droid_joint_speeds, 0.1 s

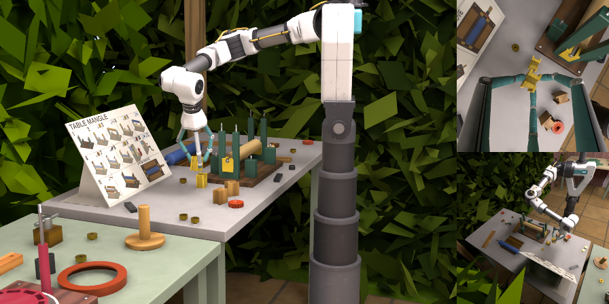R joints 77 24 -99 91 -110 96 83, 462 -97 106, 0 -35 -94, -98 19 -7, 33, tips 0 -24 199, 19 12 199, -19 12 198. Torso joints 474. Base. Camera 6 1903 634, 17 -96 -24, -98 -17 -1

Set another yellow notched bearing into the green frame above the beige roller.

[0.01, 0.33, 0.21, 0.22, 0.20, -0.01, 0.49, 0.90, 0.000, 0.000, 0.000, 0.000, 0.000, 0.000, 0.000, 0.000, 0.000, 0.000, 0.000, 0.000, 0.00]
